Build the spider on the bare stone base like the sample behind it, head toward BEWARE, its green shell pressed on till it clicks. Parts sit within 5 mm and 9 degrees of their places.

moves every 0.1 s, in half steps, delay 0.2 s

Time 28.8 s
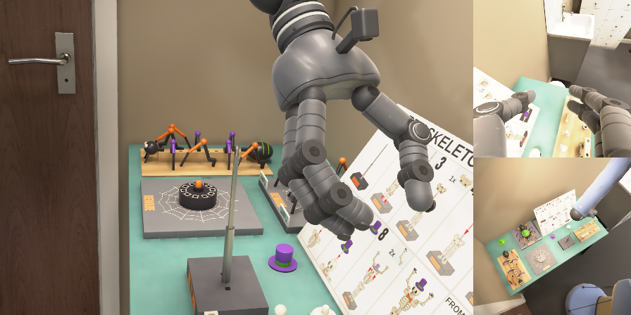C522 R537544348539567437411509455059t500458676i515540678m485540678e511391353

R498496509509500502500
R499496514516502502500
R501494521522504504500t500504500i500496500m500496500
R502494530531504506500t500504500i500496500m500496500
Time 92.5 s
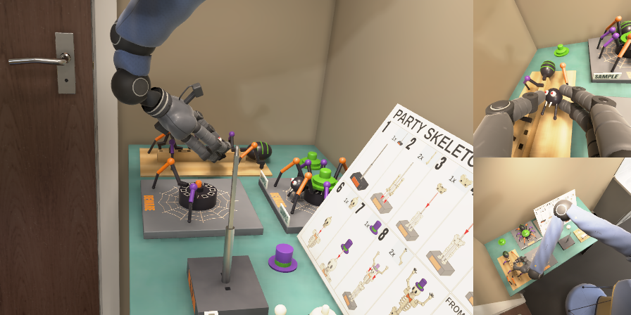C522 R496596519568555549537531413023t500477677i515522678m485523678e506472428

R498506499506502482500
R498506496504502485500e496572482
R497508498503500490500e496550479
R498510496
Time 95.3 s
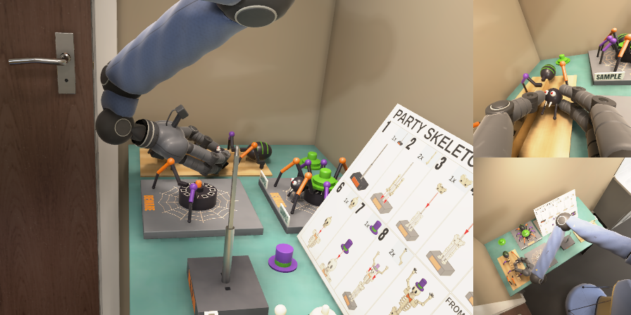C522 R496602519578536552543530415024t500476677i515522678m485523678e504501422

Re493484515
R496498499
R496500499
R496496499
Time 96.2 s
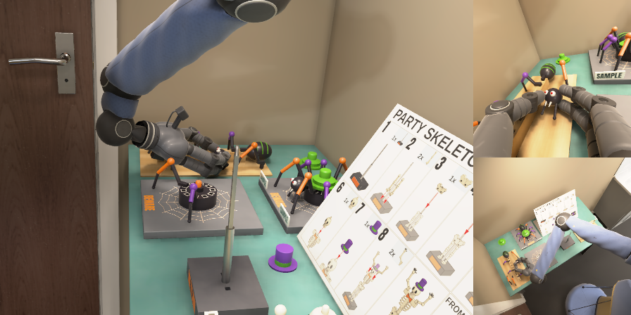C522 R496603519577536552543530415024t500476677i515522678m485522678e504500423

Rt500503499i500498499
R494496501t500501500i500499500m500499500
Rt500499500i500501500m500501500
Rt500498500i500502500m500502500
Rt500496500i500504500m500504500
Rt500496500i500505500m500505500
Rt500493500i500508500m500507500
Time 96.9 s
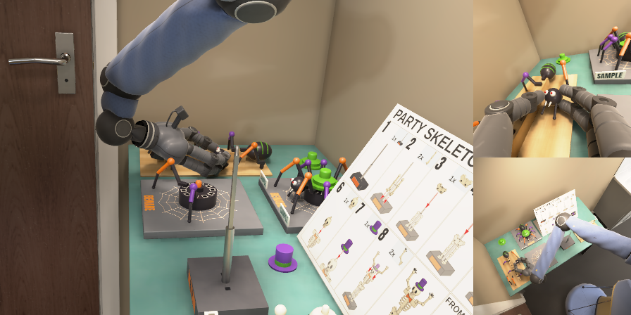C522 R496603520577536552543530415026t500475677i515523678m485523678e504500423

Ri500506500
hold
hold
hold
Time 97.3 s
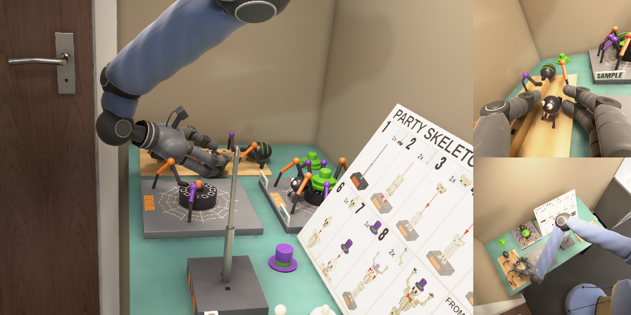C522 R496603520577536552543530415040t500468677i515530678m485530678e504500423

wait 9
R496486499
R497476498e509498482
R497472495497500500500e514498478
R497474495493498502500e512482484
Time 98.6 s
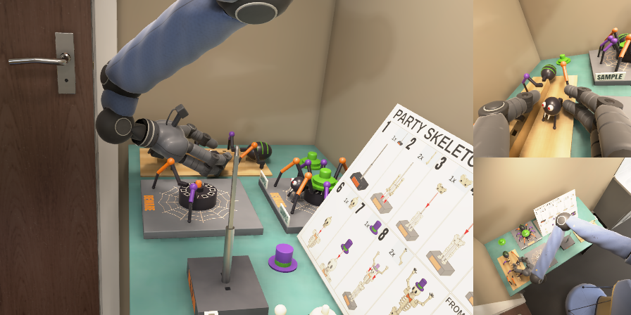C522 R496601520577536552543530415042t500467677i515531678m485531678e504500422

R496478499485496503500e515468497
R497486500478494506500e513456503
R493488502471490508500e513438510
R494488501467488510500e515424514
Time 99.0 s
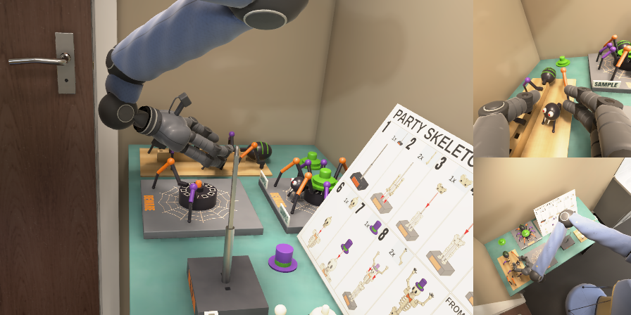C522 R496597519575542550544524414042t500467677i515531678m485531678e508501416

R496488499467488510500e514426511
R497486500467486513500e512432501
R497488500469486514500
R494490501469484514500
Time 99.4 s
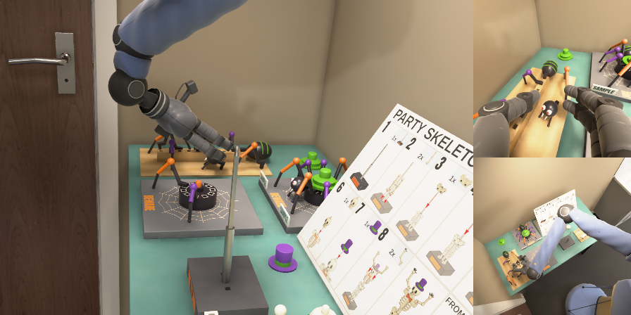C522 R496596519568558545551506414042t500467677i515531678m485531678e510488418

R494490501469484514500
R496490502469484514500
R496492502470482515500
R496494502472480516500
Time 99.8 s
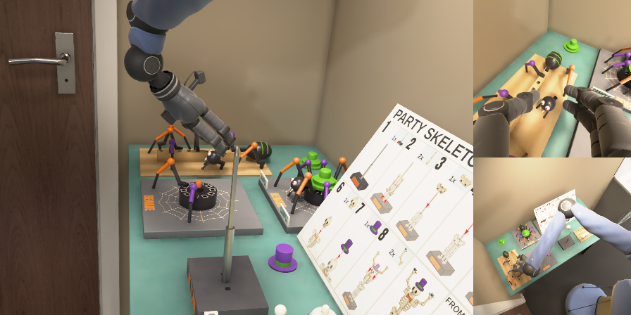C522 R495595519556574536561492421042t500467677i515531678m485531678e512477417

R494496501472480516500
R494496501473480515500
R496496502475480516500
R496496502476480517500e497478508
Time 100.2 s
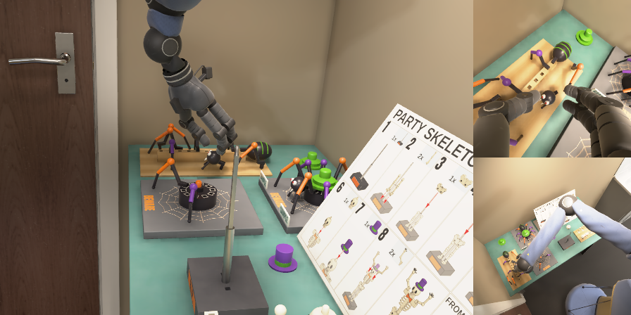C522 R494595519542587526574484434042t500467677i515531678m485531678e513472416

R496496502480482515500
R496496502485484513500
R496498499486486512500
R497496500490490510500
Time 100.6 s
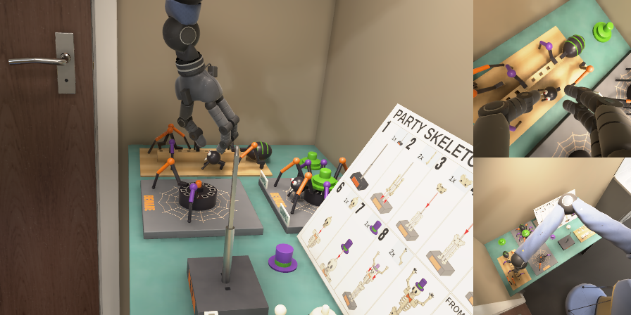C522 R493595520528594516584484449042t500467677i515531678m485531678e513467418

R496498502492492507500
R497498500493494505500
R496498499
R496498499499498502500
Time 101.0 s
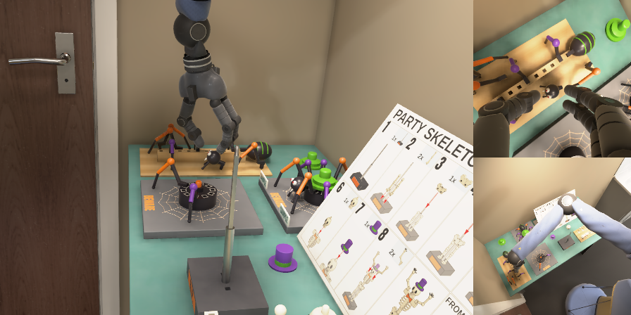C522 R493595520521597511589486457042t500467677i515531678m485531678e512466419

R494500501499498502500
R494498501
hold
R496498499
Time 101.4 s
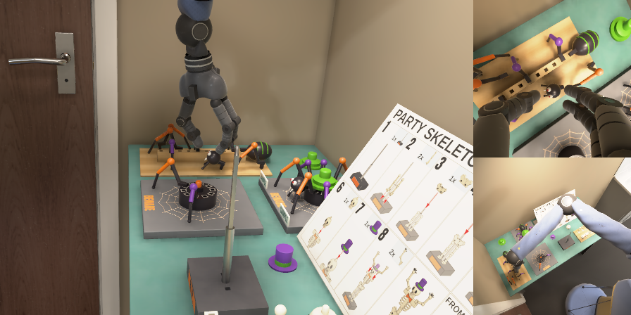C522 R493596520519598510590487458042t500467677i515531678m485531678e512467419

hold
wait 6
R500496500
hold
R498498499
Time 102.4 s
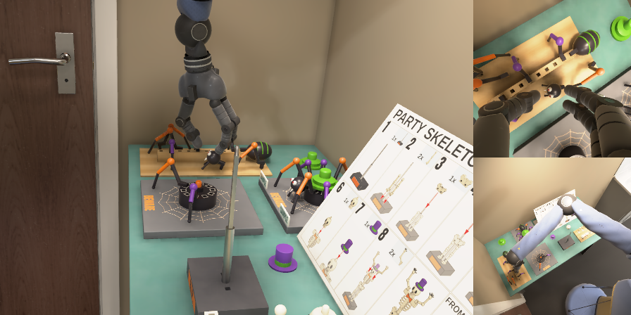C522 R492596520519598510590487458042t500467677i515531678m485531678e512467419

hold
hold
R500502500
R500508500
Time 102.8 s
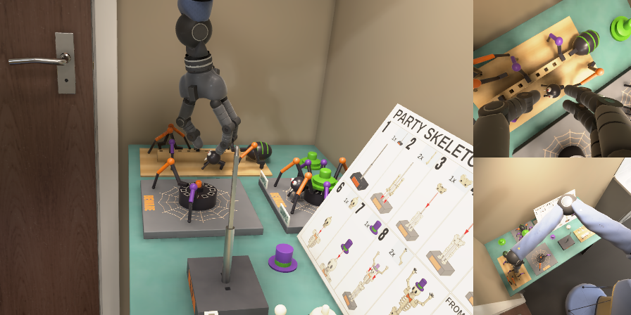C522 R493596520519598510590487458042t500467677i515531678m485531678e512467419

R502518501
R502526501500502500500e493514512
R502526501e493516509
R502518501
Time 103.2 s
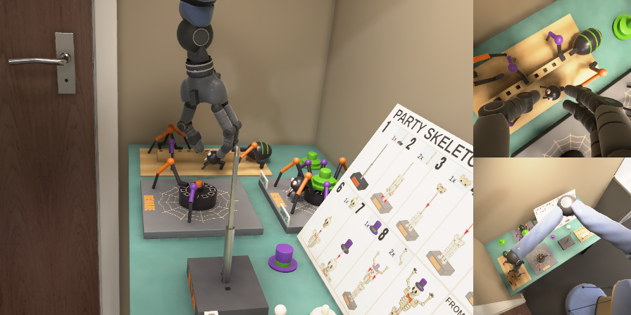C522 R494599520519598510590487458042t500467677i515531678m485531678e511468420

R502510501
R497510498
R499500502
hold
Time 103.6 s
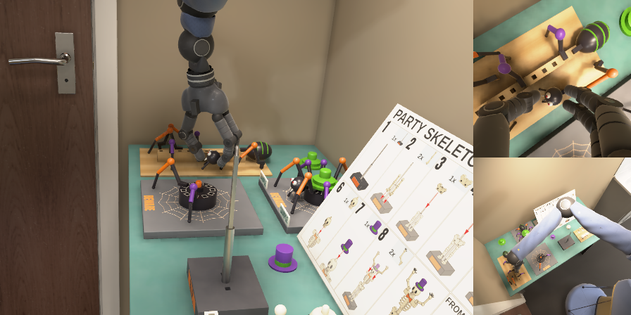C522 R494604520519598510589487457042t500467677i515531678m485531678e511471421

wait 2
Rt500506500i500495500m500495500
hold
Rt500506500i500495500m500495500
Rt500506500i500495500m500495500
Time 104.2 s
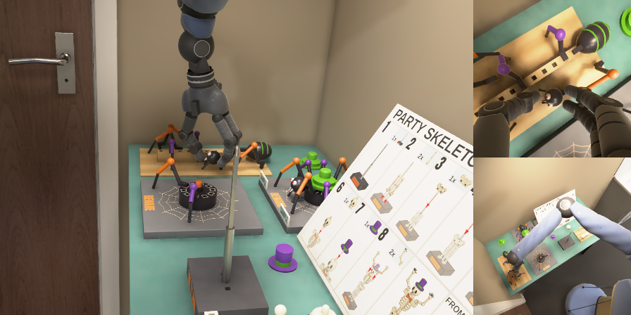C522 R494604520519598510589487457041t500468677i515531678m485531678e510471421

Rt500506500i500495500m500495500
Rt500500499i500499500m500495500
Rt500499499i500499499m500495500
Rt500503499i500497499m500499500
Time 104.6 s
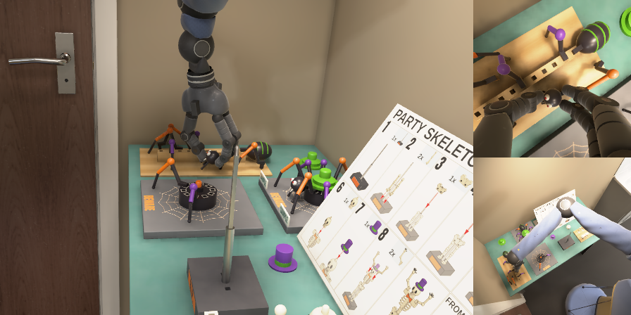C522 R494604520519598510589487457029t500474677i515527679m485524678e510471421

Rt500508498i500495498m500499499
Rt500512497i500492498m500497498
Rt500512496i500490497m500493497
Rt500511497i500488497
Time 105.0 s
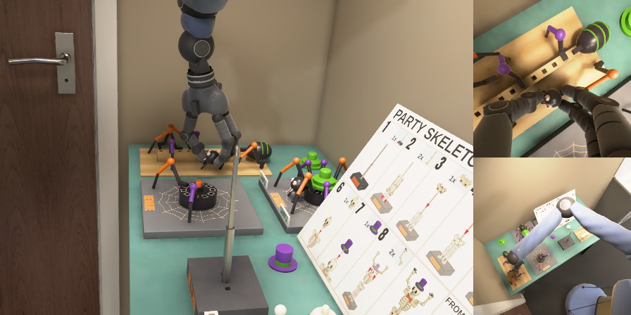C522 R494604520519598510589487457028t500475677i515527679m485522678e510471421

Rt500510497
hold
hold
R498492499
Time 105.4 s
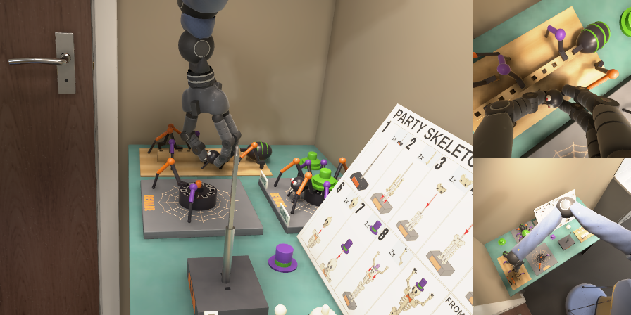C522 R494604520519598510589487457026t500477676i515528679m485522678e510471421

R498488499
R497484500
R497480500
R497474500
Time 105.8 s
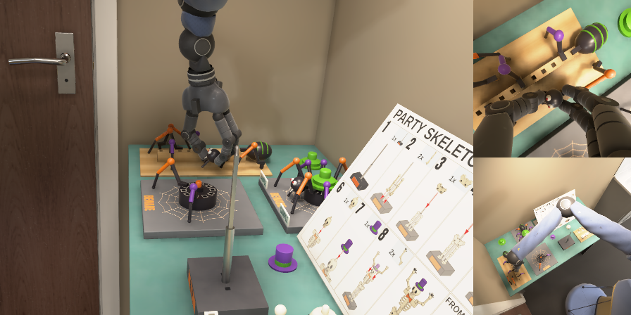C522 R494603520519598510589487457026t500477676i515528679m485522678e511470421

R496472499
R496472499
R497472500
R497478500
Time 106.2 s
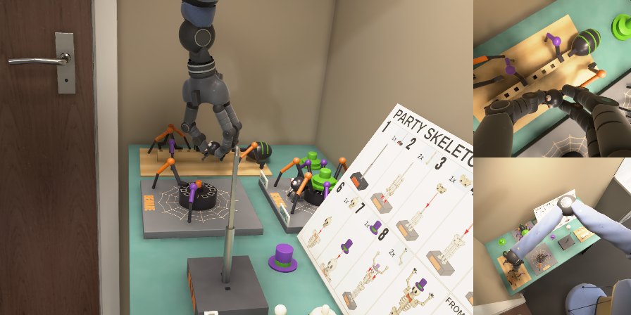C522 R494598520519598510589487457026t500477676i515528679m485522678e511468420

R497484500
hold
R498494499
hold
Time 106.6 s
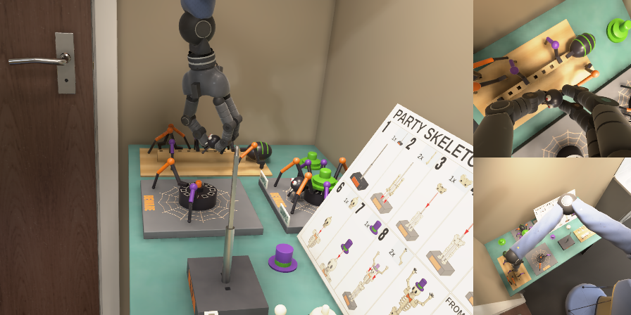C522 R494594520519598510589487457026t500477676i515528679m485522678e512465419

hold
R498504499
R498510496498500499500
R499520492498502496500
R499526492
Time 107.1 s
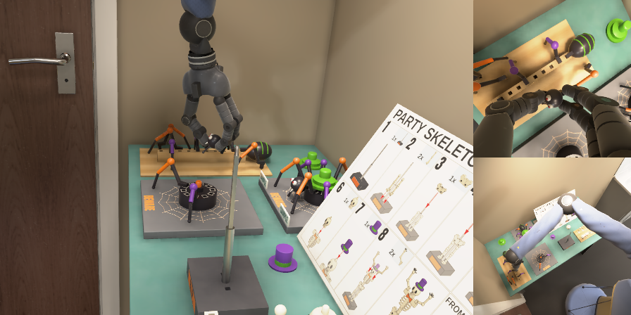C522 R494595520519598510589487457026t500477676i515528679m485522678e512465419

R498528493500502497500
R498524496
R497516498
R498508499
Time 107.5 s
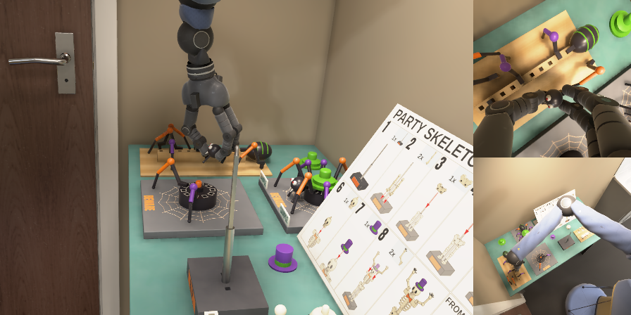C522 R495600519521597508589484456026t500477676i515528679m485522678e511469420

hold
hold
hold
hold
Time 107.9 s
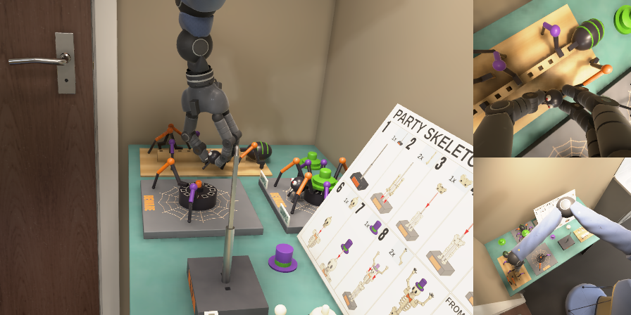C522 R495603518521597508588484456026t500477676i515528679m485522678e511470421

R497500500
hold
R496500499t500509498i500487496
R497500498
R498500499
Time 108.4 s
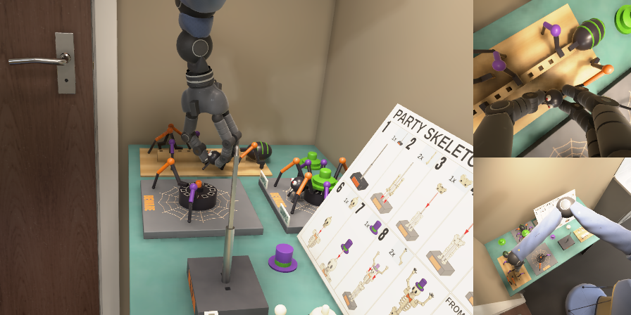C522 R495604519521597508588484456026t500477676i515528679m485522678e510471421

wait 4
Rt500505498i500494498m500497499
Rt500500499i500501500m500499500
Rt500498500i500502500m500502500
Rt500497500i500503500m500503500
